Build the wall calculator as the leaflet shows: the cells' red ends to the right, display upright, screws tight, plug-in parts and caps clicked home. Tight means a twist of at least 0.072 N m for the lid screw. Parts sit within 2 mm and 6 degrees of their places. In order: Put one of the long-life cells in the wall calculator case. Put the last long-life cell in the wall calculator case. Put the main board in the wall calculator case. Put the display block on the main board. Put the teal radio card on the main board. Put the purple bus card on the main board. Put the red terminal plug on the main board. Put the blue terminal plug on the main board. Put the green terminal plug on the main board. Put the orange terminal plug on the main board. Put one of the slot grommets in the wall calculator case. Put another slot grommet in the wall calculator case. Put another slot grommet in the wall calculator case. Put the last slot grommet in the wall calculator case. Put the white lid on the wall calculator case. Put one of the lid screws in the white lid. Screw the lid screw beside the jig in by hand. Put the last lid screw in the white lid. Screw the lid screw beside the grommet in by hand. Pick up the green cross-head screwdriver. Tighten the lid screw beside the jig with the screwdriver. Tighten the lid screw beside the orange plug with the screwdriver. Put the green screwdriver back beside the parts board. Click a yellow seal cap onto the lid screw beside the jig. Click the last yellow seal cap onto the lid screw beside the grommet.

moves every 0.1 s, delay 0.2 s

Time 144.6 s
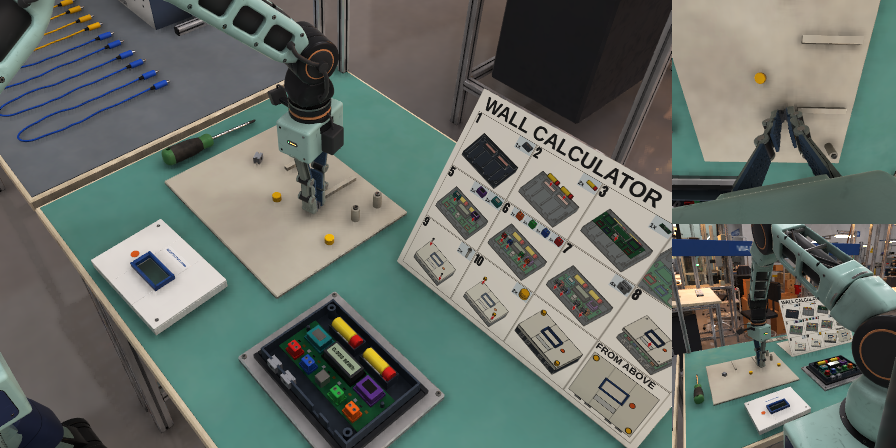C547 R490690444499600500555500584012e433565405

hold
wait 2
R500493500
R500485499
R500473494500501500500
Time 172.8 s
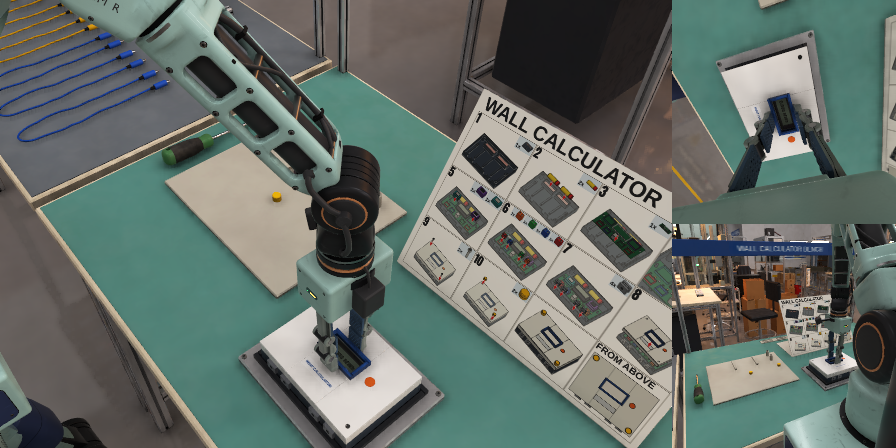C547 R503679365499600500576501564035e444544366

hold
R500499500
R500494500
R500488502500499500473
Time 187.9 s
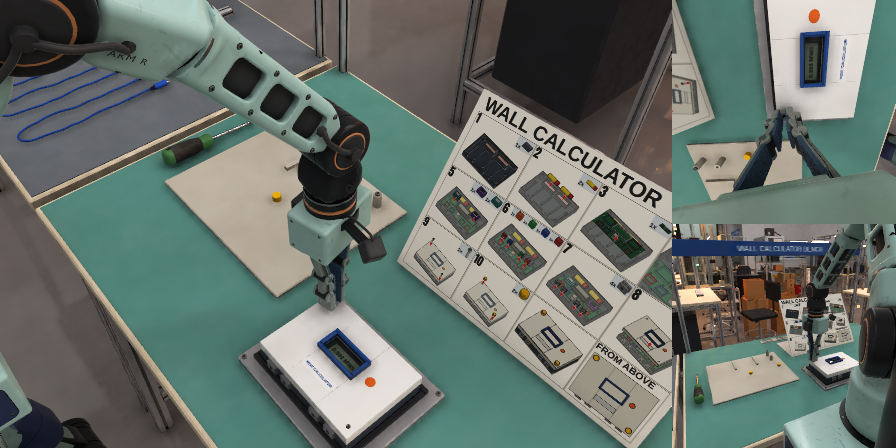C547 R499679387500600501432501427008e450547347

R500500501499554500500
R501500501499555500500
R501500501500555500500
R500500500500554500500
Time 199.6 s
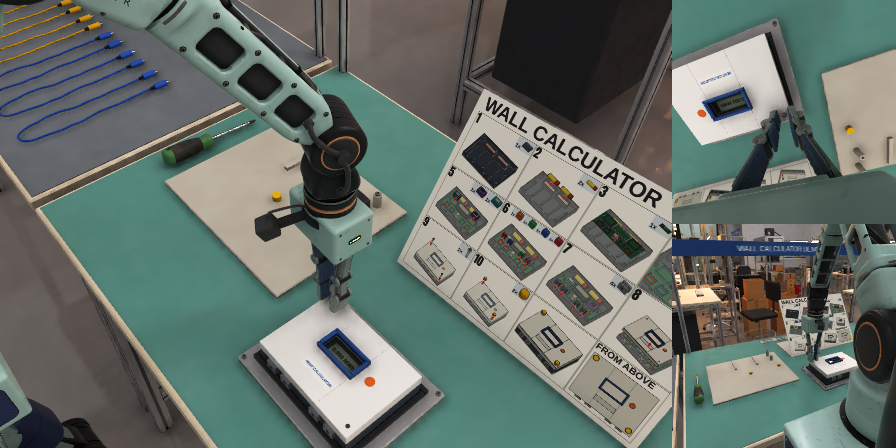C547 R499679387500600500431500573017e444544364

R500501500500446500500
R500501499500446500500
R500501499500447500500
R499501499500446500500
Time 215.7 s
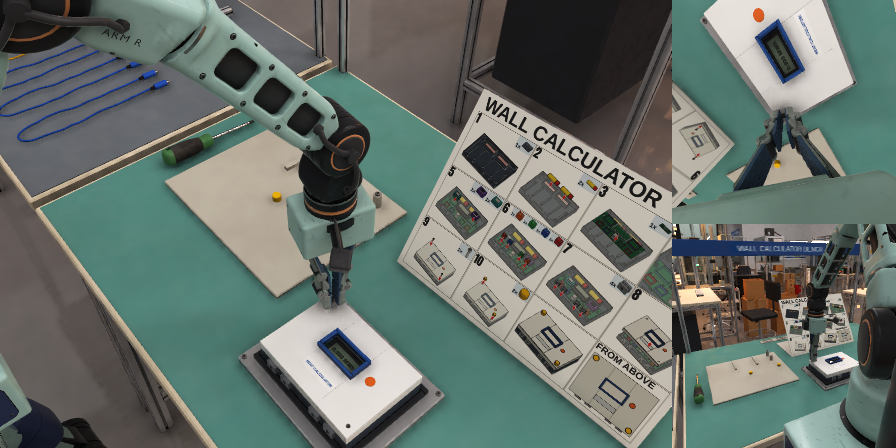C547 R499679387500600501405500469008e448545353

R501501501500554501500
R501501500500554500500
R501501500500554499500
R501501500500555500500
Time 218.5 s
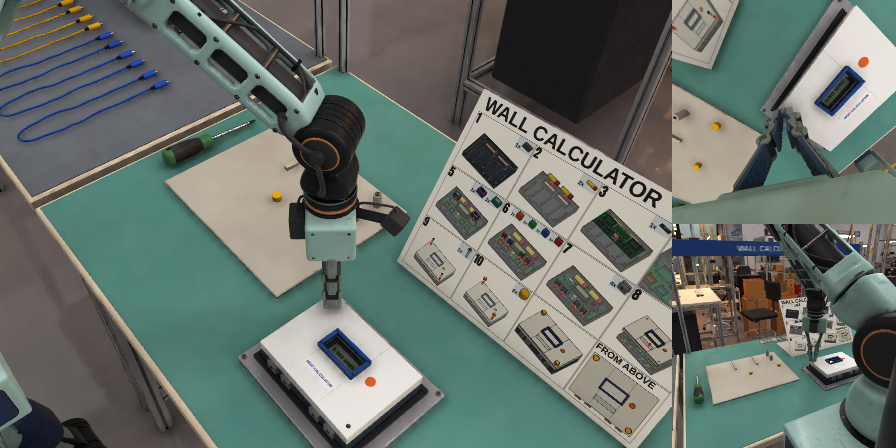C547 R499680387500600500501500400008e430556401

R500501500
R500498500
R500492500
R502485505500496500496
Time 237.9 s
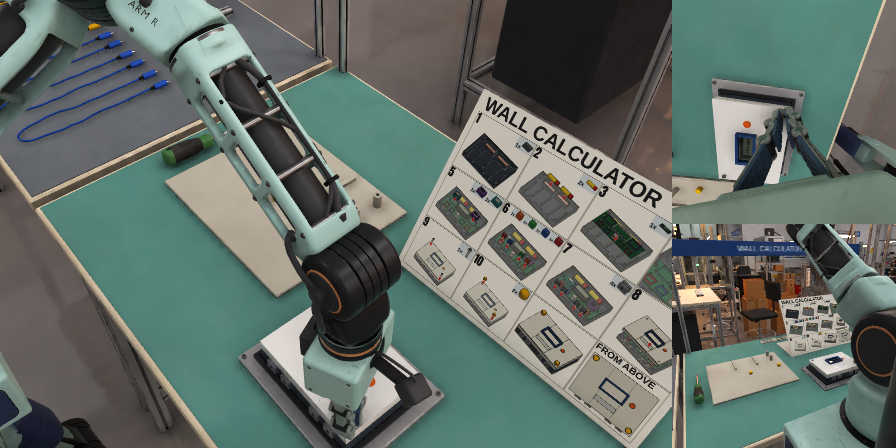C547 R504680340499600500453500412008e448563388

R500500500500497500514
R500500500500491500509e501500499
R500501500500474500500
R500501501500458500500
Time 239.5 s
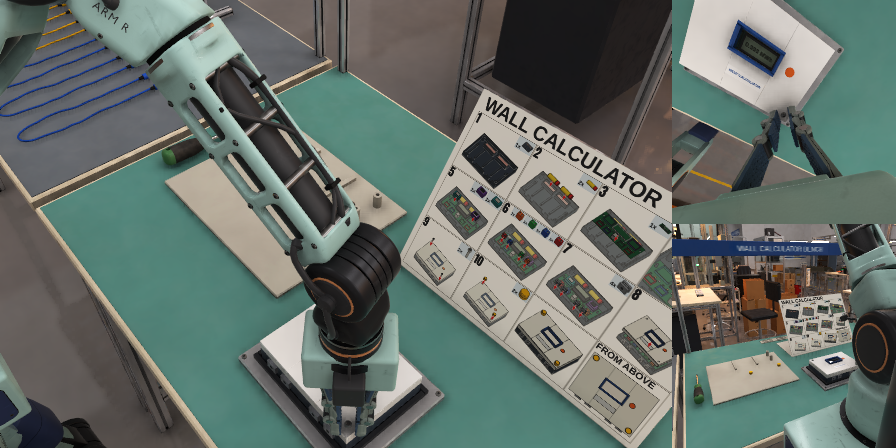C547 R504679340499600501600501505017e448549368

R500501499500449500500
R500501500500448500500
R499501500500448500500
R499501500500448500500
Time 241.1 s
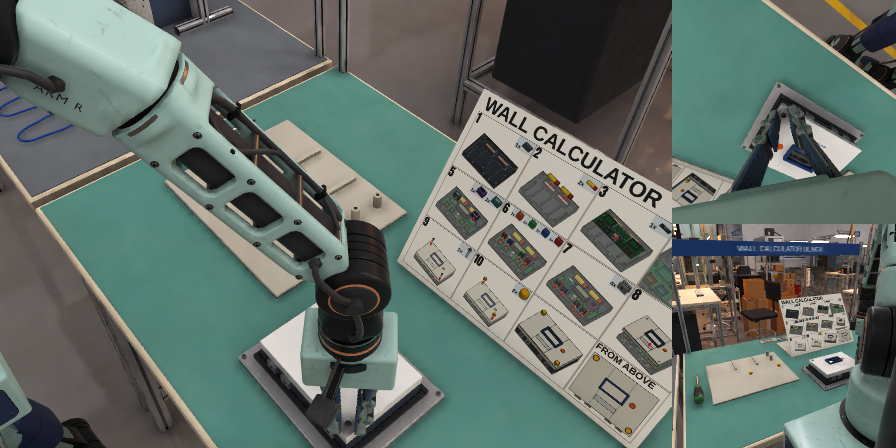C547 R504679340500600500400500496017e446543336

R500501500500473500500
R500501500500499500500
R500500500500524500500
R500500500500543500500
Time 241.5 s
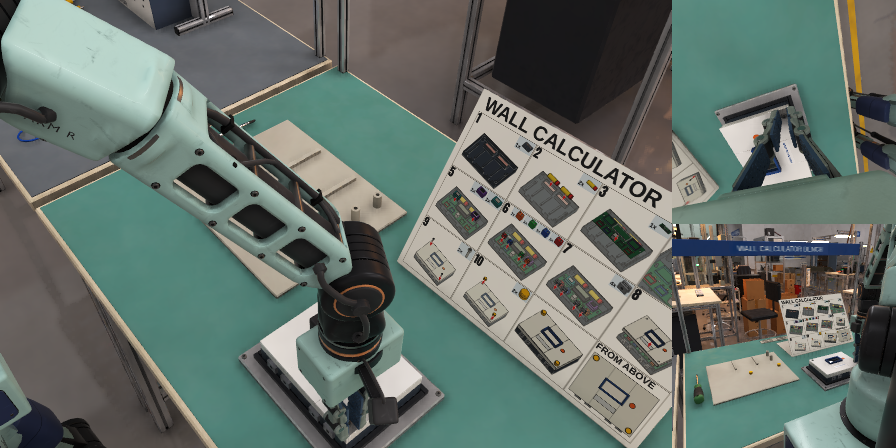C547 R504679340500600500421500439009e446544331

R500500500500552500500
R500500501500553500500
R500500501500551500500
R500500501500552500500
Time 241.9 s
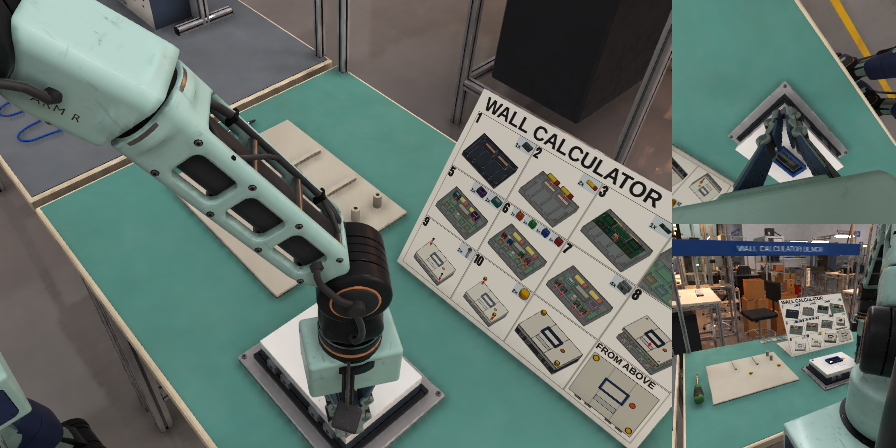C547 R504679340500600501401500488008e446543336

R500500500500551500500
R501500500500552500500
R501500500500552500500
R501500500500552500500
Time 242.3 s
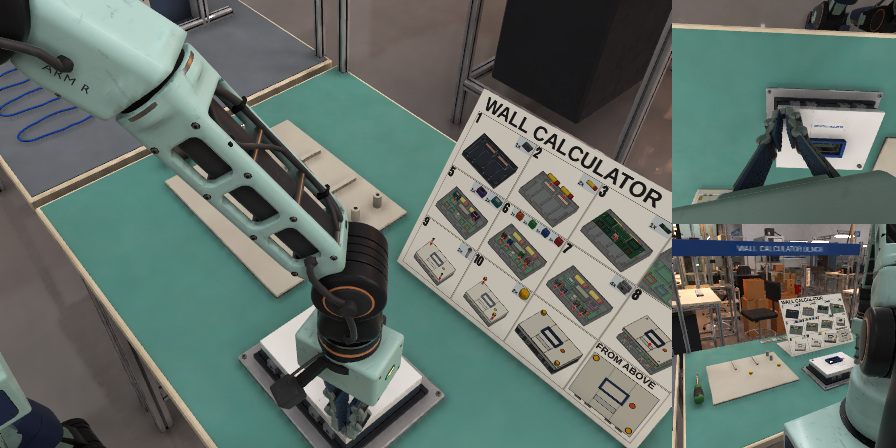C547 R504679340500600501421499561008e447543343

R501500500500553500500
R501500500500553500500
R501500500500552500500
R500500500500552500500
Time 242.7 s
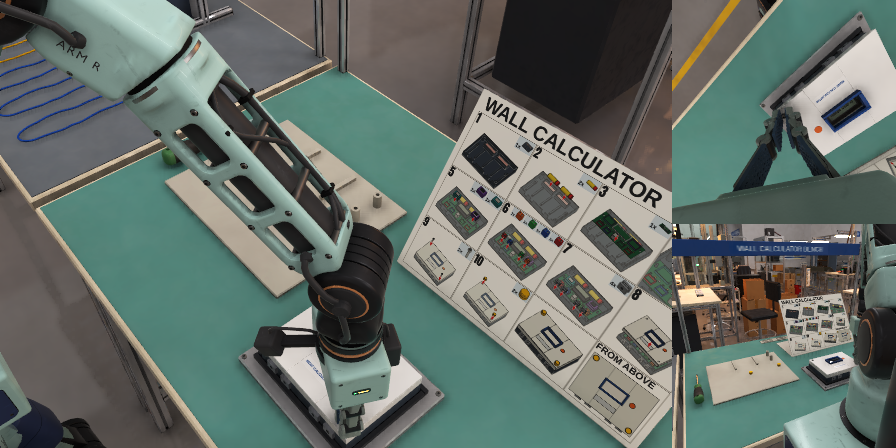C547 R504679340499600501486499599008e447544351

R500500500500553500500e501506523
R500500500500552500500
R500500500500552500500
R500500500500553500500
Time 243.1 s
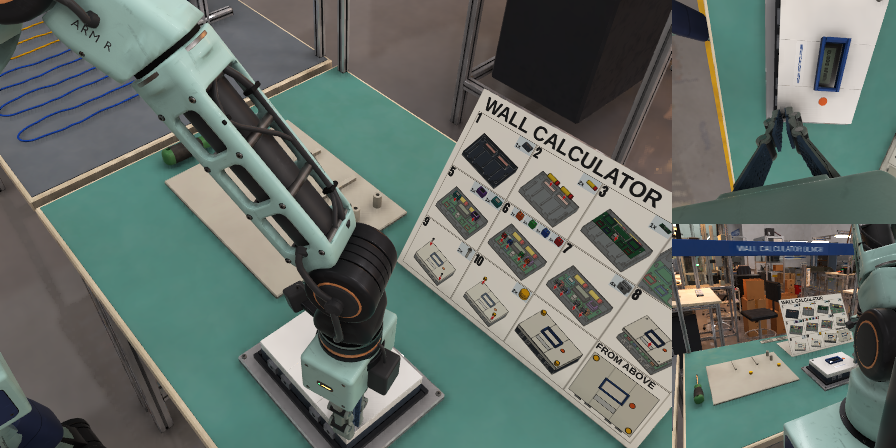C547 R504680340500600501560500580008e447546360

R500500500500552500500
R500500500500552500500
R500500500500553500500
R500500500500553500500
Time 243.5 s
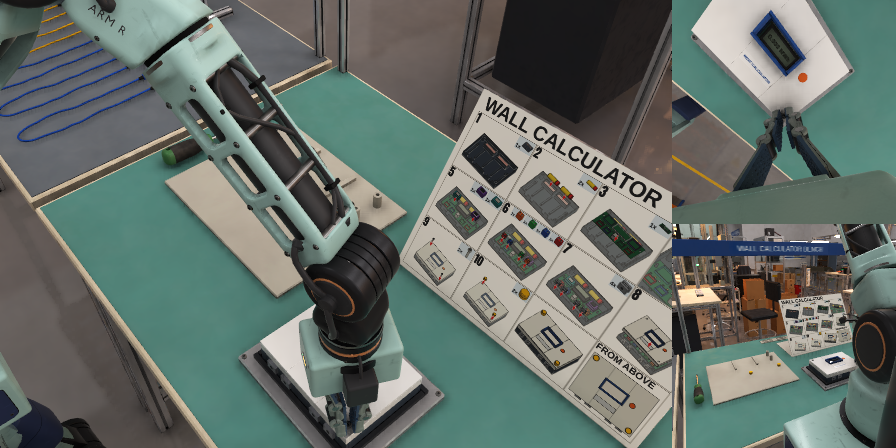C547 R504680340499600501599500515008e448549368

R500500500500552500500
R500500500500552500500
R500500500500553500500
R500500500500553500500
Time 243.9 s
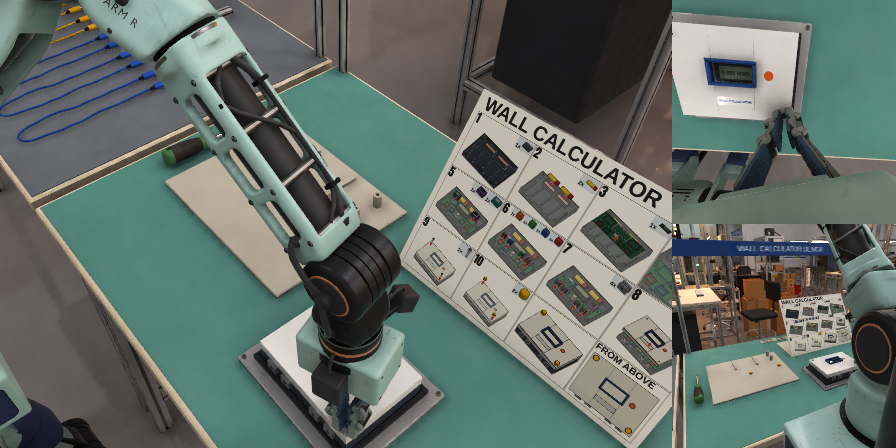C547 R504680340499600501581501441008e448553376

R500500501500552500500
R500500501500552500500
R500501501500552500500
R500501501500549500500e500516516
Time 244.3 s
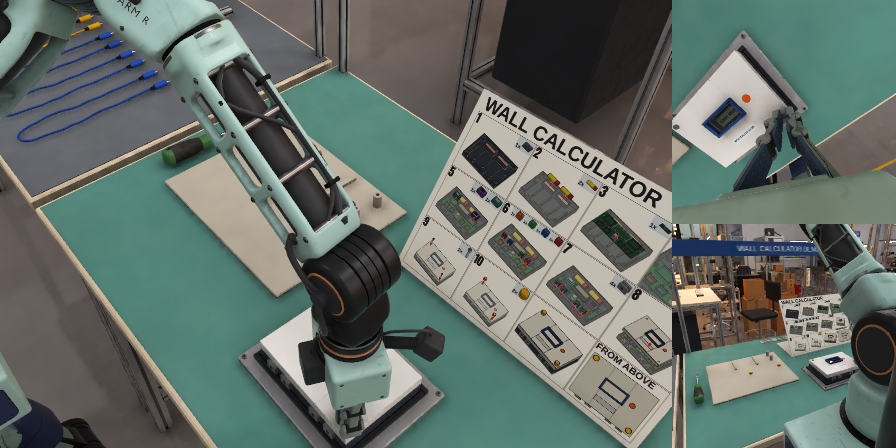C547 R504680340499600501516501401008e448558383

R500500501500532500500
hold
hold
hold
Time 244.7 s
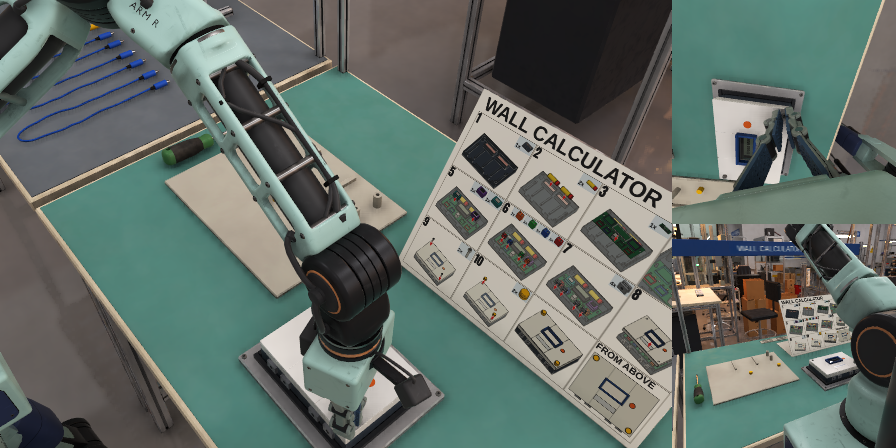C547 R504680340499600500453500412008e448564389

R500501500500497500514
R500501500500491500509
R500500500500474500500
R500501500500457500500
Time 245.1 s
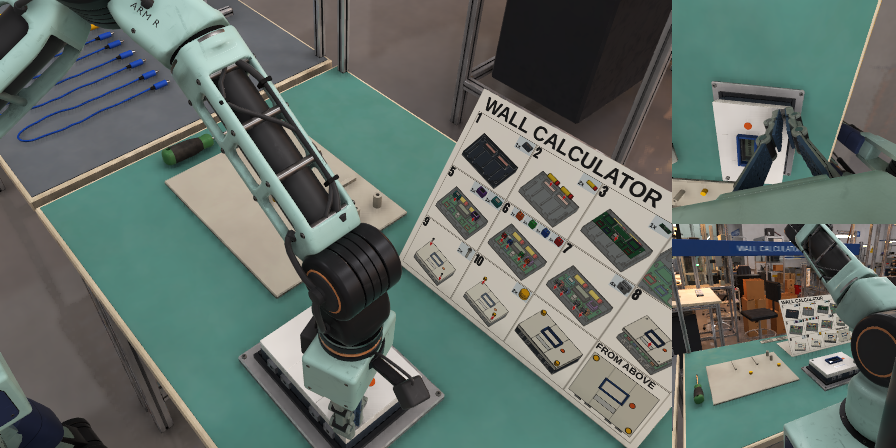C547 R504680340499600500453500412009e448563389

R500501499500449500500
R500501499500448500500
R501501500500447500500
R501501500500447500500e500489485
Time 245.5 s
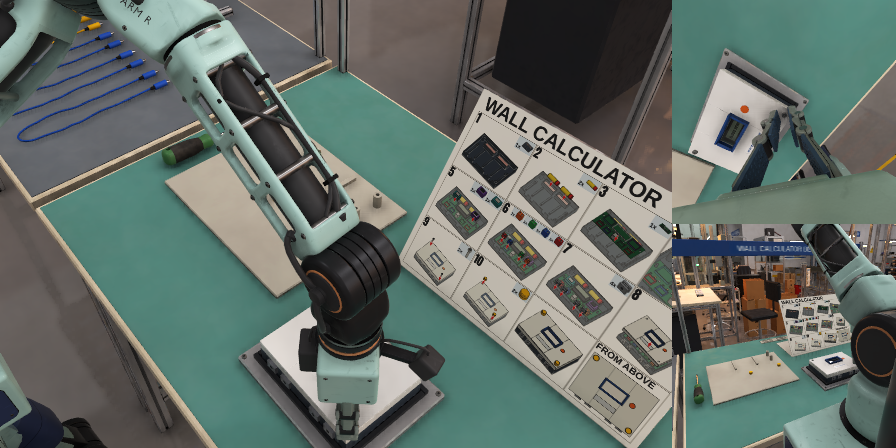C547 R504680340499600501505501400017e448559384

R500501499500449500500
R499501499500448500500
R499501499500448500500
R499501499500448500500
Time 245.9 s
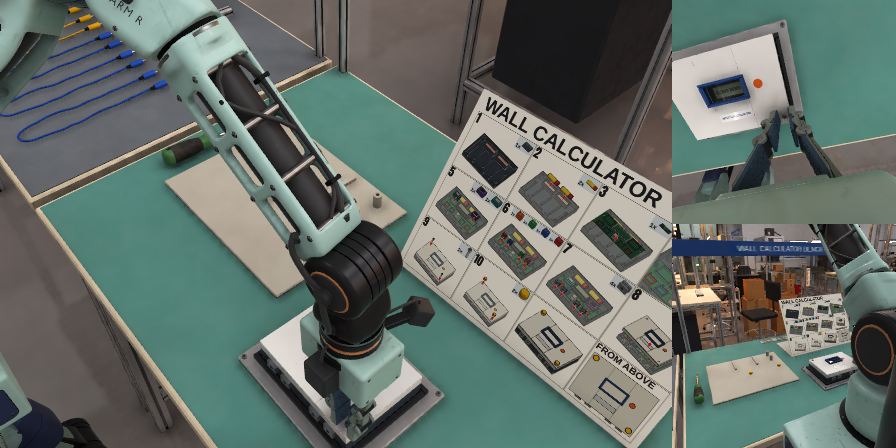C547 R504680340499600500574501433017e448554377

R500501500500448500500
R500501500500448500500
R500501499500448500500
R500501499500448500500
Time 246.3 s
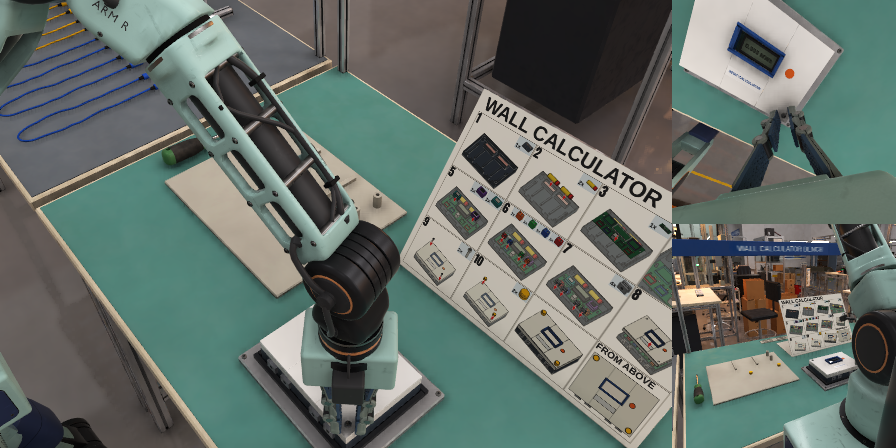C547 R504679340500600500600500504017e447549369

R500501499500449500500
R499501500500448500500
R499501500500448501500
R499501500500448501500
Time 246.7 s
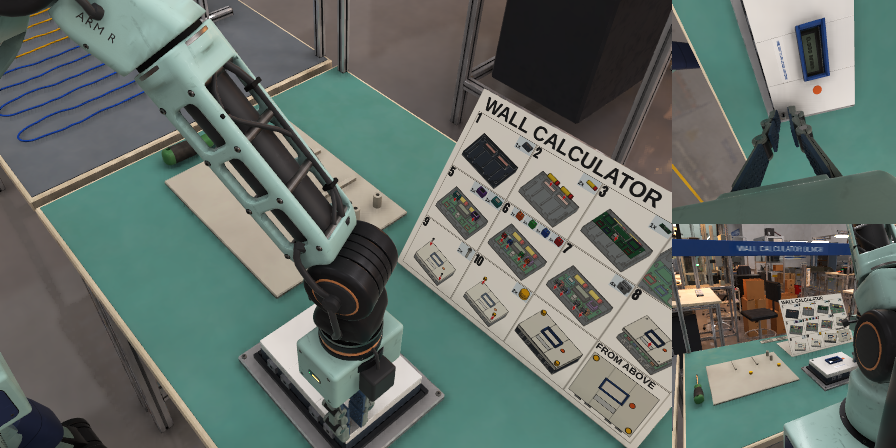C547 R504679340500600500568500573017e447546361

R499501500500448500500
R499501500501448500500
R499501500500448500500
R501501500500448500500e500499486
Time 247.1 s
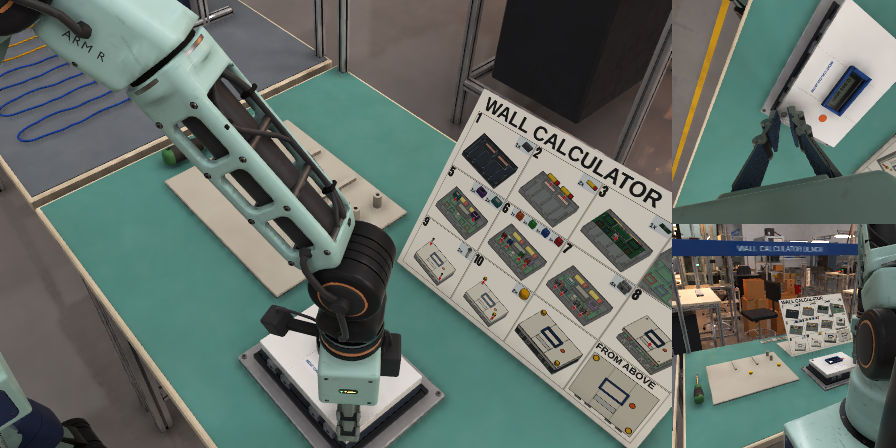C547 R504679340500600500497500600017e447544352

R500501500500448500500
R500501499500448500500
R500501498500448500500
R500501499500448500500
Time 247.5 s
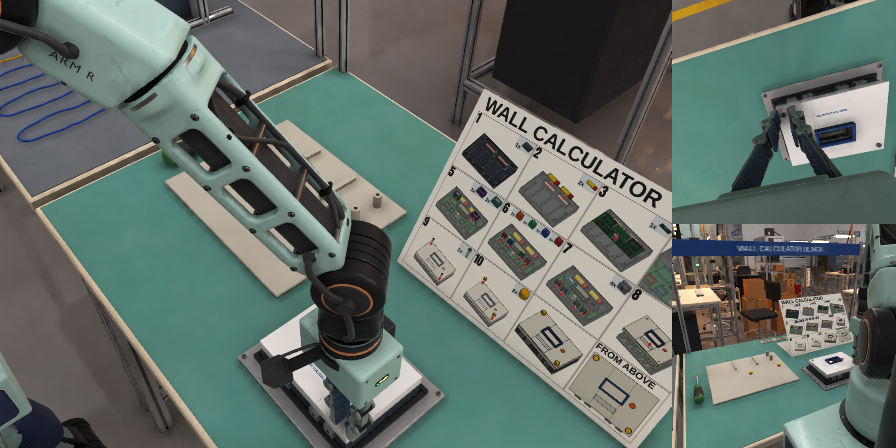C547 R504679340500600501427499569017e446543345

R500501501500449500500
R500501501500449500500
R500501500500449500500
R499501500501452500483
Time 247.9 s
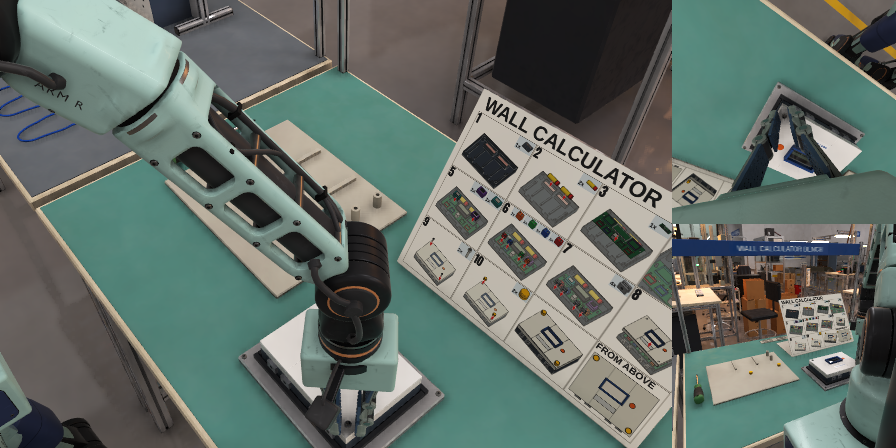C547 R504679340500600500400500497017e446543337

R499501500501473500500
R500500500500498500500
R500500500500524500500
R500500500500543500500
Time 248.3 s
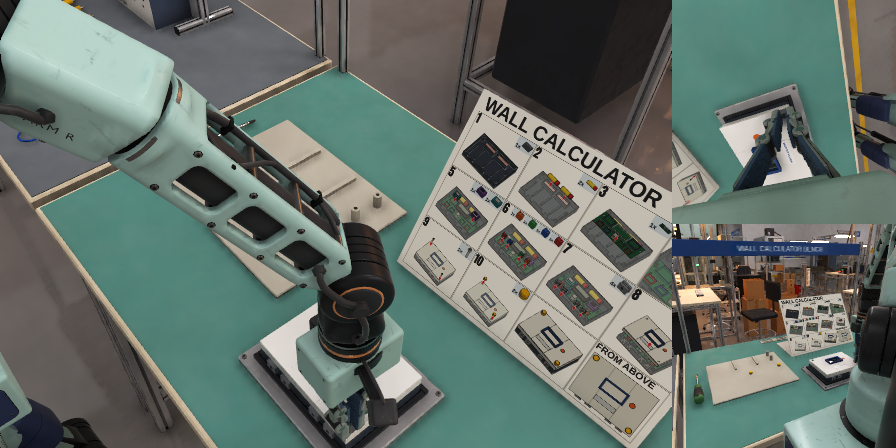C547 R504679340500600501421501439009e446544331

R500500500500550500500
R500500500500552500500
R500500500500552501500
R500500500500552500500
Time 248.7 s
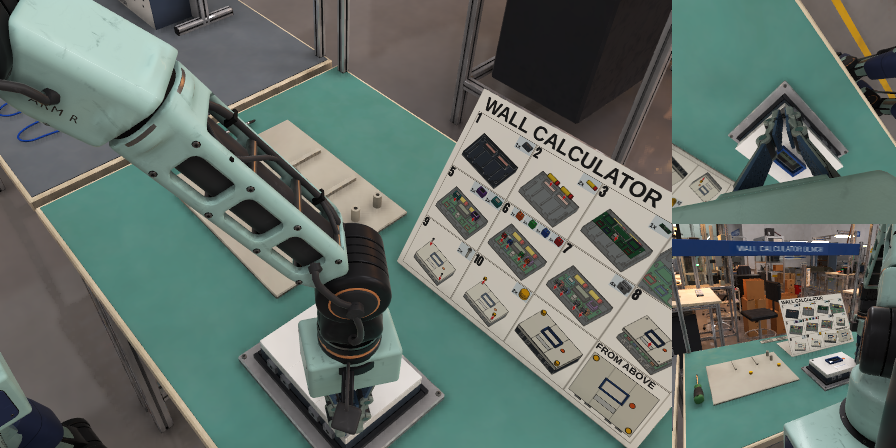C547 R504679340500600501401500487008e446543336

R500500500500552500500
R500500500500551501500
R500500500500552501500
R500500500499552500500
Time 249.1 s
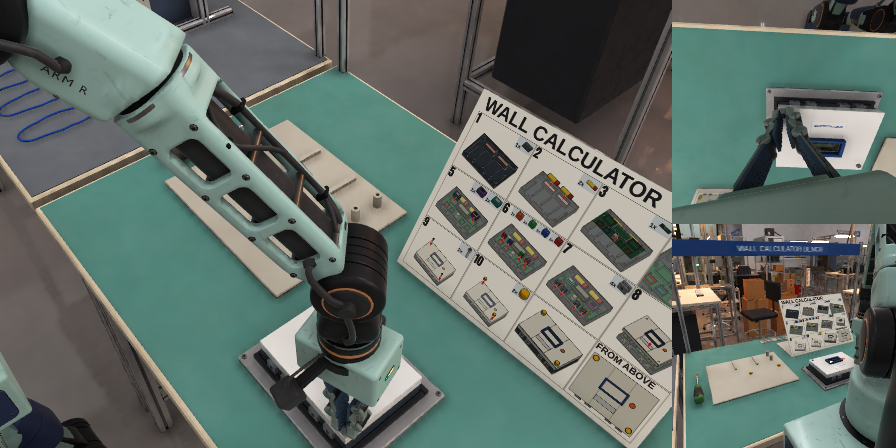C547 R504679340500600501420499561008e446543343

R500500500499552500500
R501501500500551500500e501504523
R501501500500552500500
R501501500499551500500
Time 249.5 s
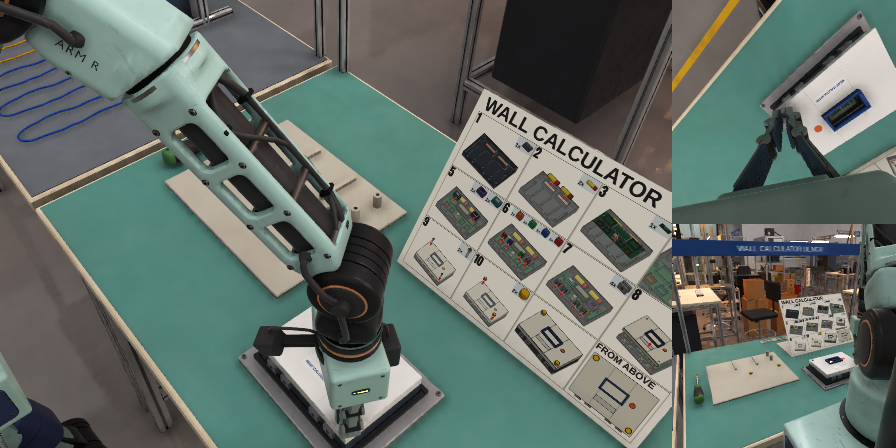C547 R504679340500600501486499599008e447544351

R500501500499552500500
R500501500500551500500
R500501500500552500500
R500501500500552500500
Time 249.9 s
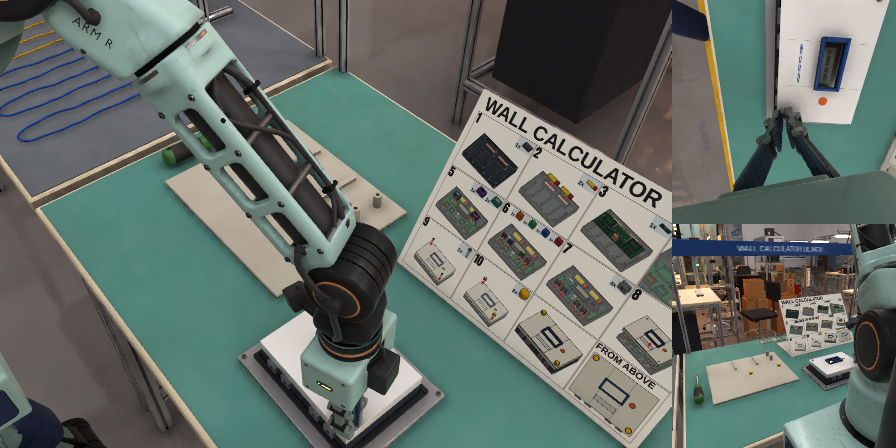C547 R504680340500600501560500580008e447546360

R500501500500552500500
R500501500500552501500
R500501500500552501500
R500501501500552500500
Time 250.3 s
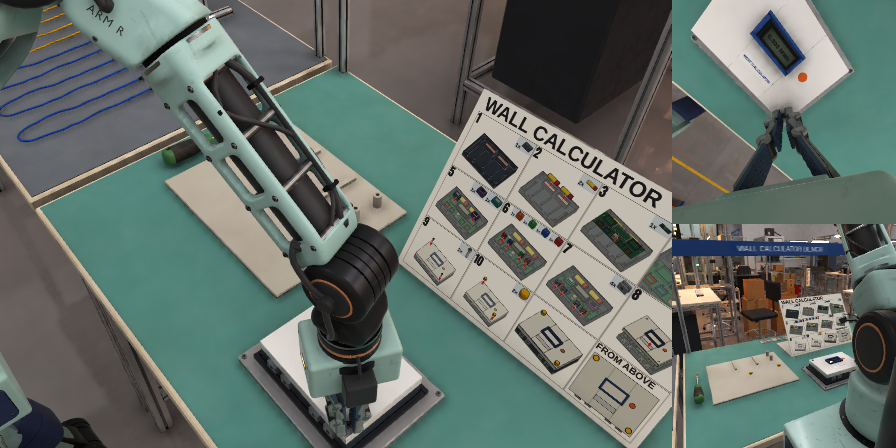C547 R504680340500600501599500515008e447549368

R500501501499551500500
R500501500499552500500
R500501500500551500500
R500501500500552500500
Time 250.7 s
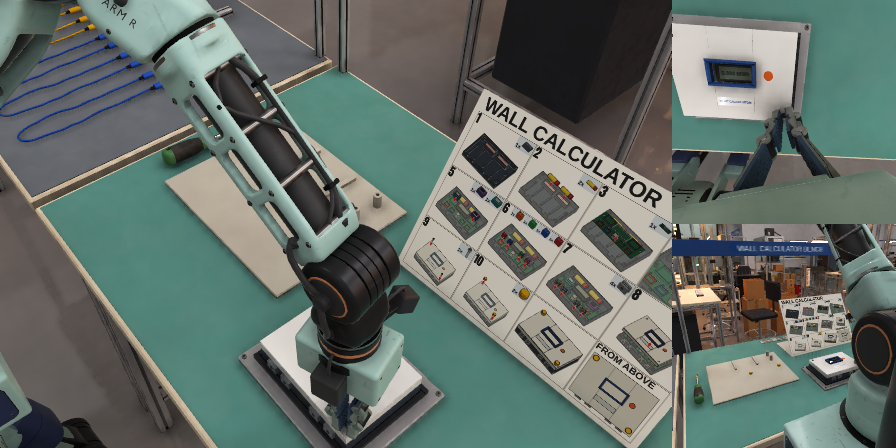C547 R504680340500600501580501440008e448553376

R500501501500552500500
R500501501500552500500
R500501500500551500500
R500501500500548500500e502516515
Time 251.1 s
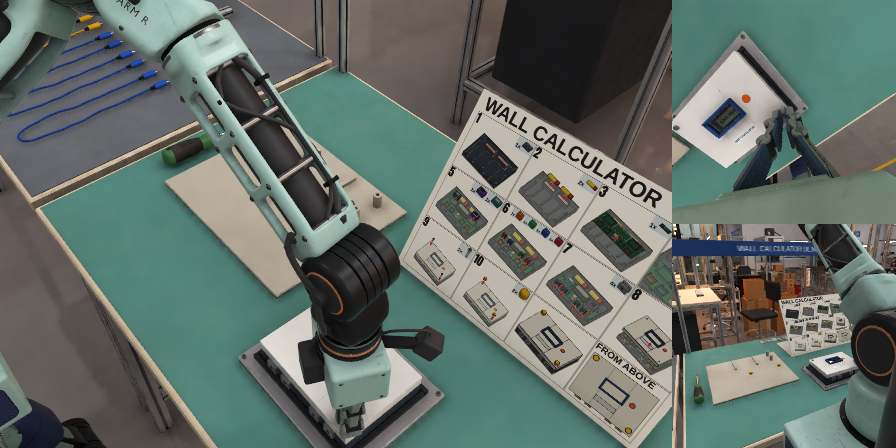C547 R504680340500600501515501401008e448558383

R500501500500531500500
R500501501500511500500
hold
hold
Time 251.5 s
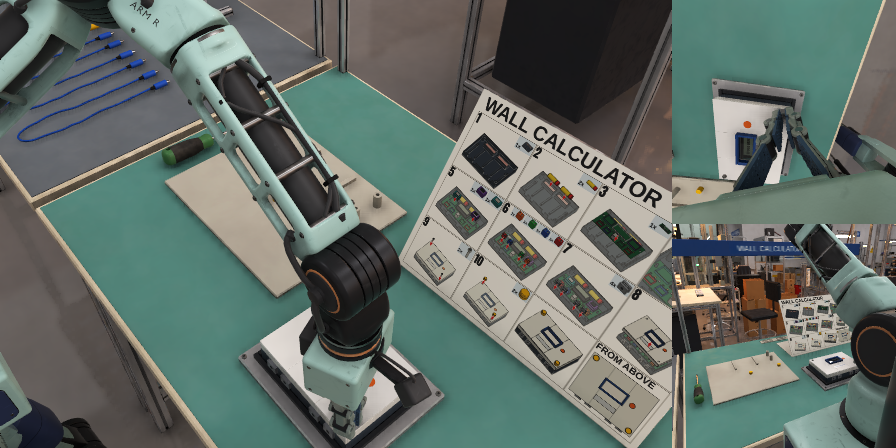C547 R504680340500600500453500412007e448564389

R500501500500497500515
R500501500500491500509
R500501500500474500500
R500501500500457500500
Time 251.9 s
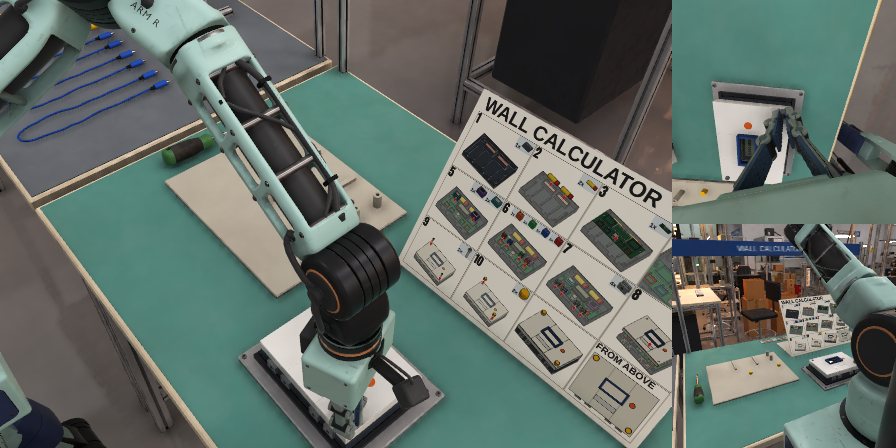C547 R504680340500600500453500412009e448564389

R500501499500450500500
R501501499500448500500
R501501499500447500500
R501501500500447500500
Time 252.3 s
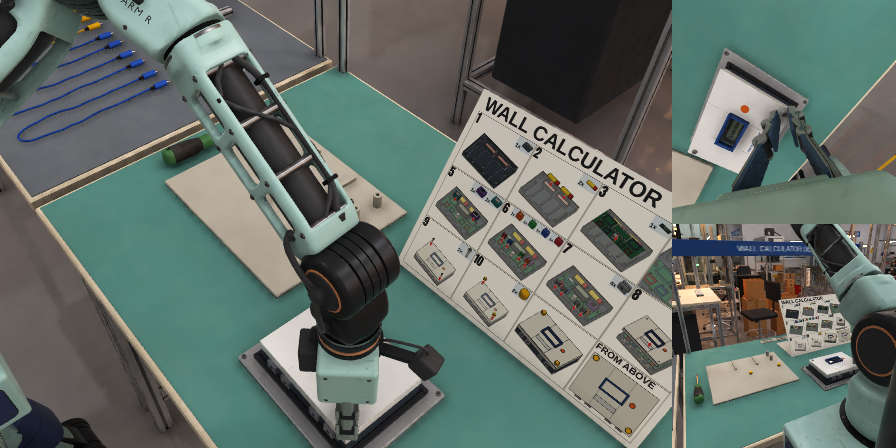C547 R504680340500600501505501400017e448559384

R500501499500447500500e500490484
R499501498500449500500
R500501499500449500500
R500501500500449500500
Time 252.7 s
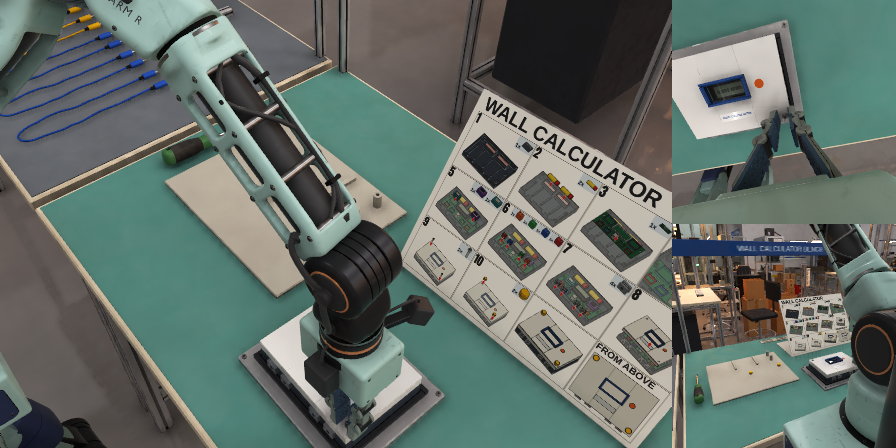C547 R504680340499600501575501434017e448554377

R500501500500448500500
R499501500500448500500
R499501499500448500500
R500501499500448500500
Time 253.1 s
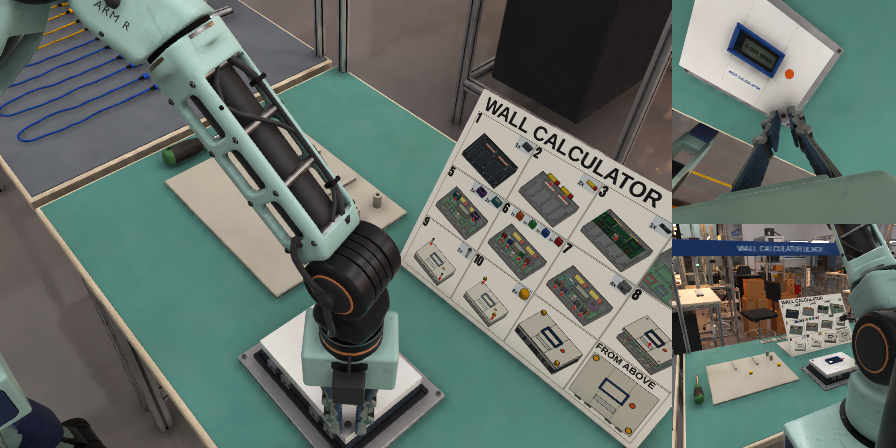C547 R504679340500600500600500504017e447549369

R500501499500448500500
R500501499500448500500
R499501500500448500500
R499501500500449500500
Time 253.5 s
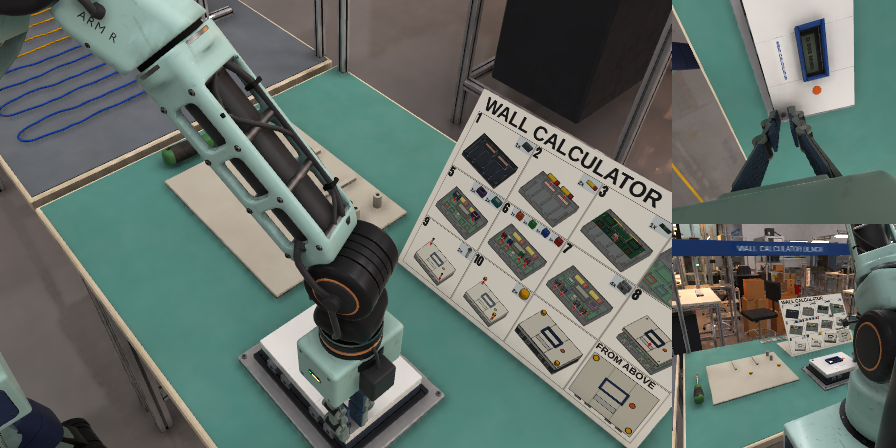C547 R504679340500600500568500573017e447546361

R499501500500448501500
R499501499500449501500
R500501500500448500500
R500501500500448500500
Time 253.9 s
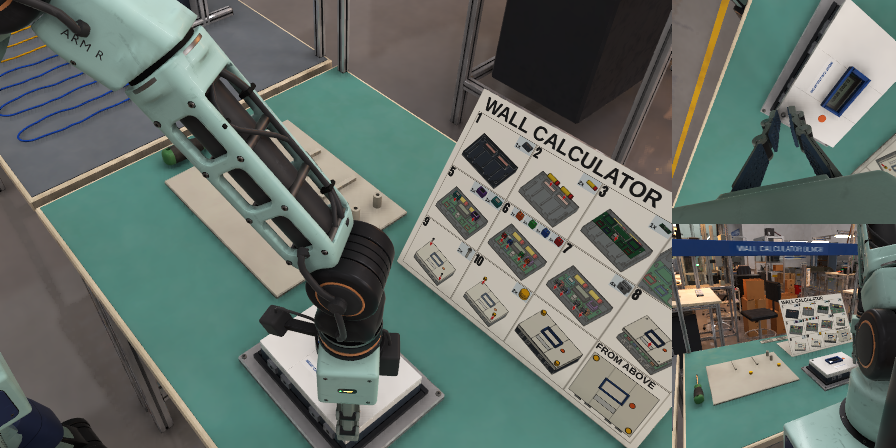C547 R504679340500600500496500600017e447544353

R499501500500448500500
R500501499500449500500e500499485
R499501499500448500500
R500501499500449500500
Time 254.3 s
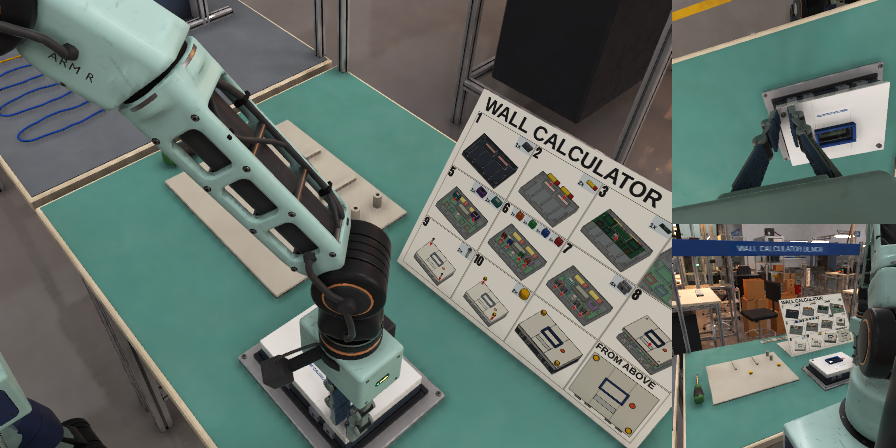C547 R504679340500600501427499568017e446543345

R500501499500448500500
R500501499500448500500
R500501500500448500500
R500501500500453500492
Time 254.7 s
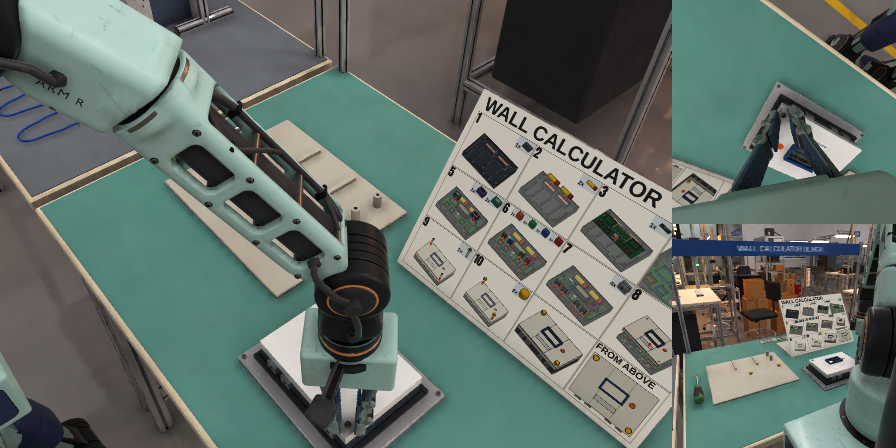C547 R504679340500600500400500497017e446543338

R500501500501474500483
R499501500501498500500
R500500500500524500500
R500500500500543500500
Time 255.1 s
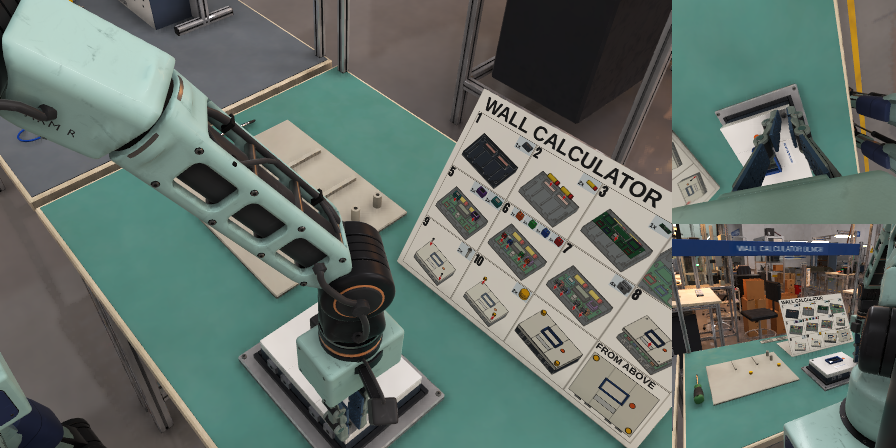C547 R504679340500600501421500439009e446544331

R500500500500550500500
R500500500500552501500
R500500500500552501500
R500500501499551501500
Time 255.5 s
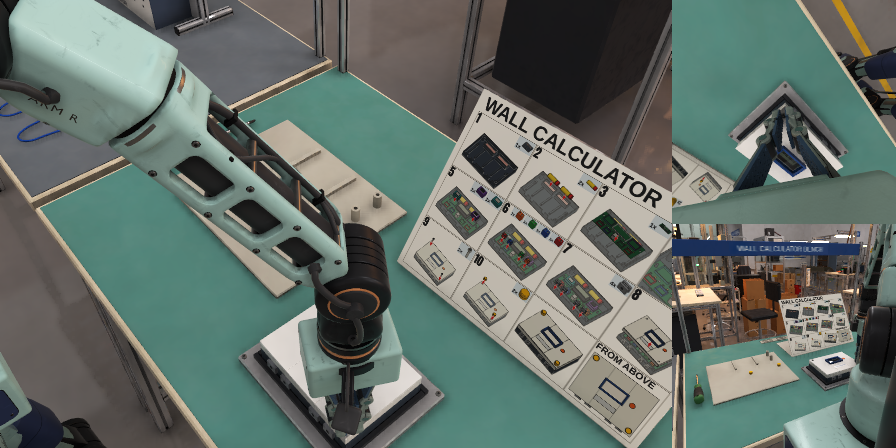C547 R504679340500600501401500487008e446543336

R500500501499552500500
R500500500500551500500
R500500500500551500500
R500500500500552500500e501503522
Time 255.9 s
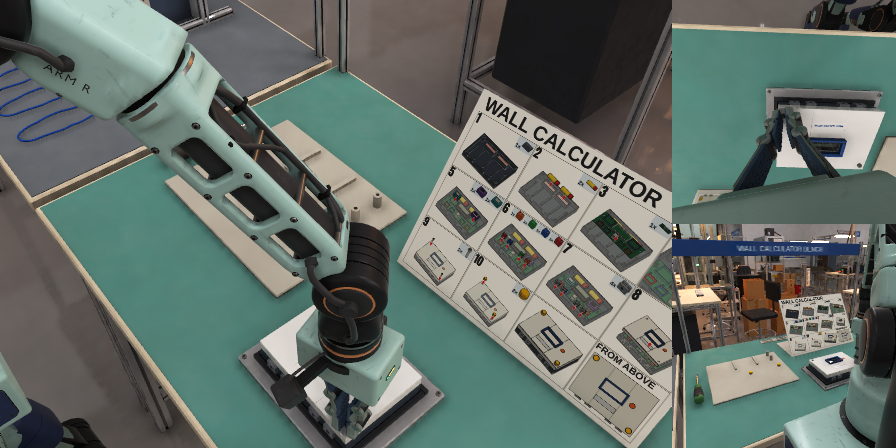C547 R504679340500600501421499561008e447543344

R500500500500551500500
R500500500500551500500
R500500500500552501500
R500500500500552501500
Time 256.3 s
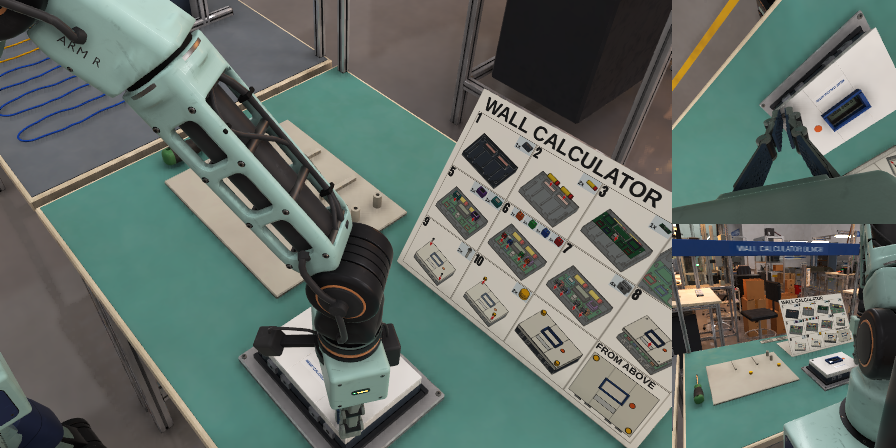C547 R504679340500600501486499599008e447544352

R500500500500552500500
R500500500500551500500
R501500500500551500500
R501500500500551500500
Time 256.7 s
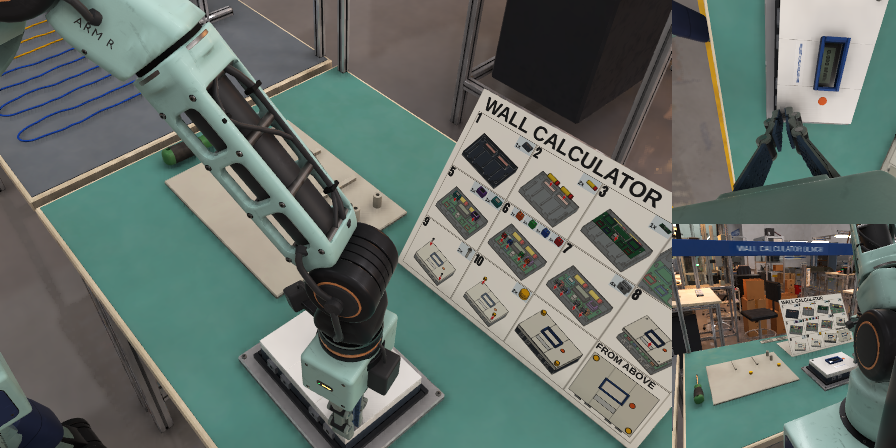C547 R504680340499600501560500580007e447546360

R501500500500553500500
R500500500500553500500
R500500500500552500500
R500500500500551500500
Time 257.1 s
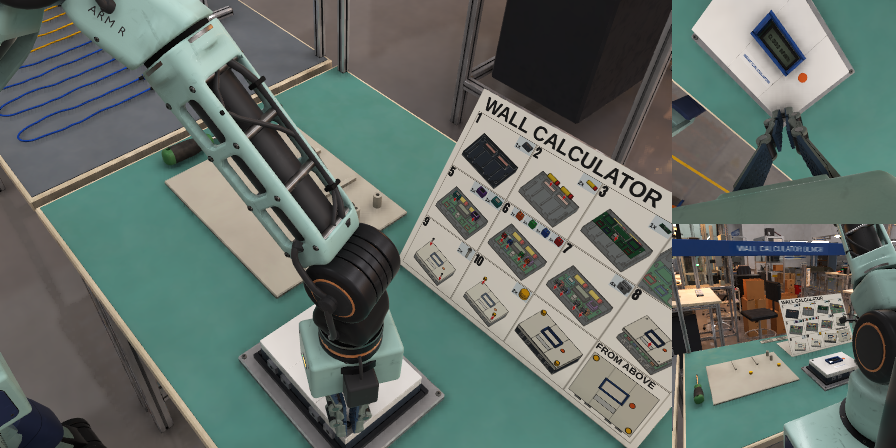C547 R504680340499600501599501515007e448549368

R500500500500552500500
R500500500500552500500
R500501500499551500500e501515522
R500501501499551500500
